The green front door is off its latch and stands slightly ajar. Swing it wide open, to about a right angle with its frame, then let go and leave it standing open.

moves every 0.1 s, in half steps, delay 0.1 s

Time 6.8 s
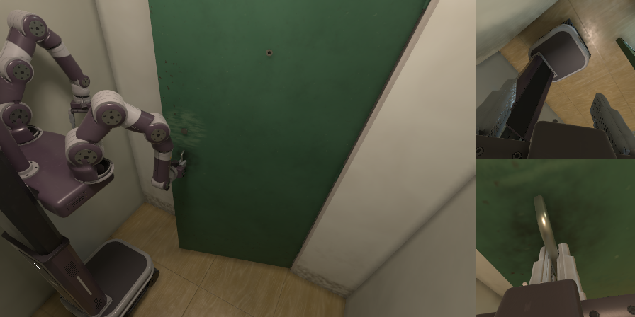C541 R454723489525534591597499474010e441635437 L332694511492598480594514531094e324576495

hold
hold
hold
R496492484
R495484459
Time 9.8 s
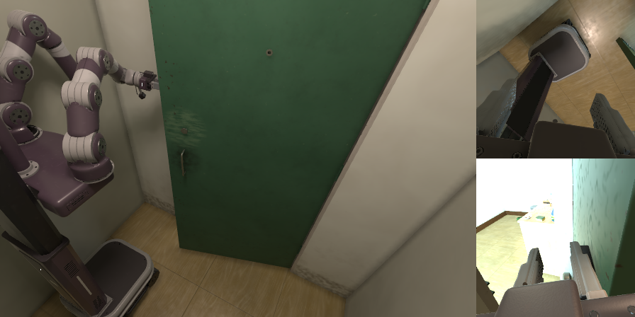C541 R441636524599511491492491401036e386593471 L331694511492598480594514531094e324576494

R523482484
hold
hold
hold
hold
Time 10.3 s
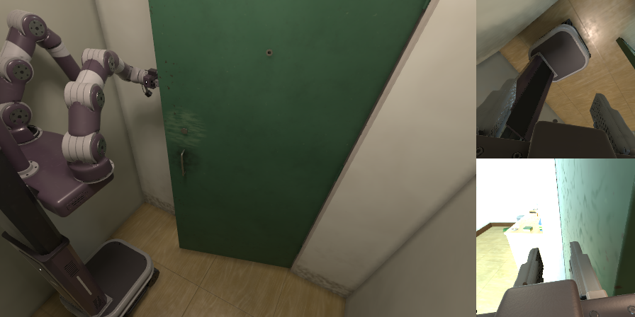C541 R445632522598507482482493402036e389594473 L331694511492598480594514531094e324576494

R503500497
R505500495
hold
hold
hold
R511490474499512498464
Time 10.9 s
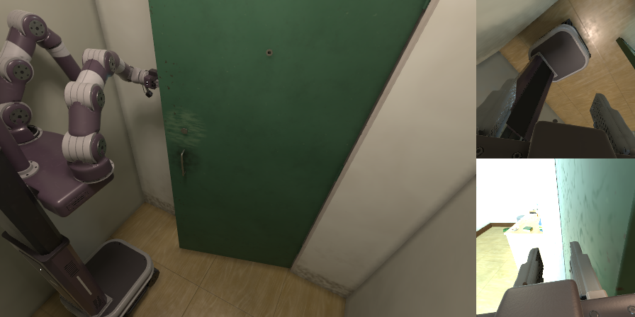C541 R446633522598507482482493402036e389595473 L331694511492598480594514531094e324576494

R521484454500524494500
R521484448500526494500
R516488451499522496500
R511492455501516496500
R507494460501512496500
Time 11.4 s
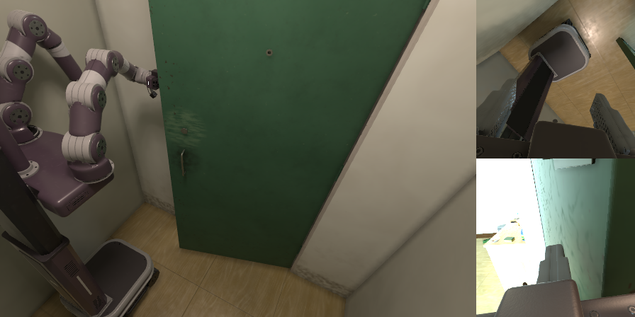C541 R450630511593504465465493407000e393594472 L332694511492598480594514531094e324576494

R504494464499510498500
R503494461498510499500
R506494450498510499500
R507494438499512498500
R509496424497514497500
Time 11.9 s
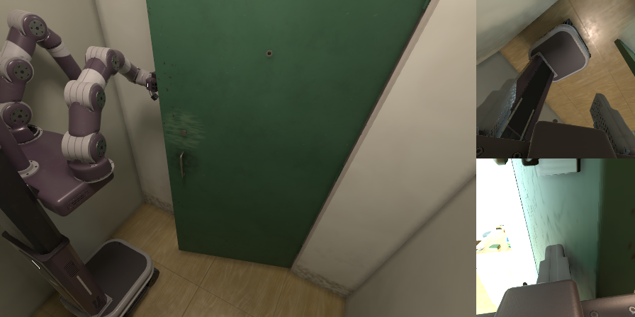C541 R451629503591502458458493410000e394591469 L331694512492598480594514531094e324576494

R510496413496514499500
R513498404498514499500
R515498396499514498500
R518498391497514497500
R521496388497514497500
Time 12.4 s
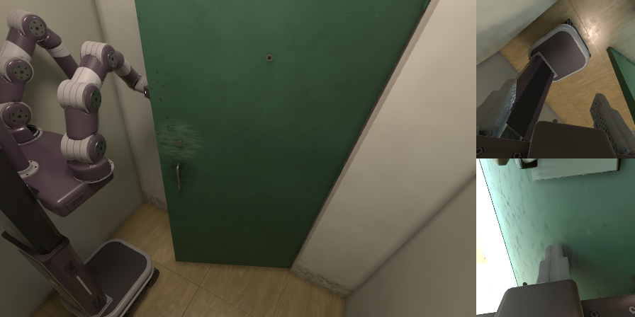C541 R453629481585499447447492415000e397584460 L331694511492598480594514531094e324576494

R525498389499514498500
R529500390499512498500
R530498392499510498500
R534498393501510498500
R536500396501510498500
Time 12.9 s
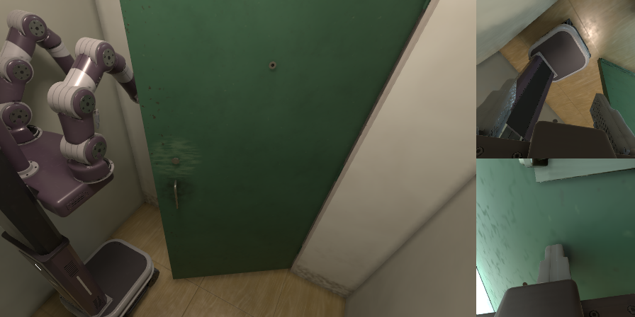C541 R460628451579495438438492422000e402578447 L331694511492598480594514531094e324576495

R540500395501510498500
R546500397501508498500
R548500397501508498500
R549500400501508498500
R552500403501506498500
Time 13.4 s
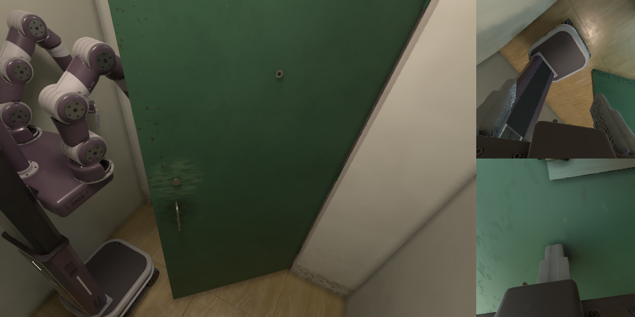C541 R471628424573493432431493428000e408574435 L331694511492598480594514531094e324576495

R554500403501506498500
R556500404502504499500
R558500406502504499500
R559500409
R561500409500502500500
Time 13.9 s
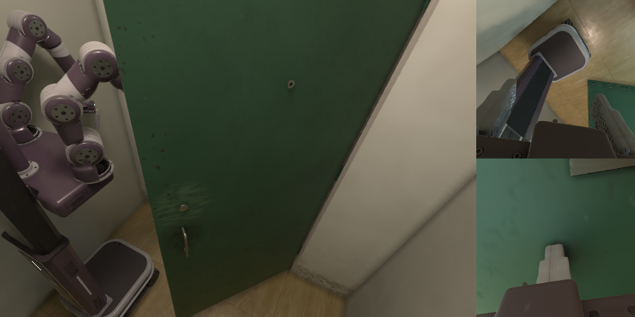C541 R487628396568492427427495432000e417574422 L331694511492598480594514531094e324576495

R563500410502502499500
R566500413
R570500414
R571498416
R573498419501496498500
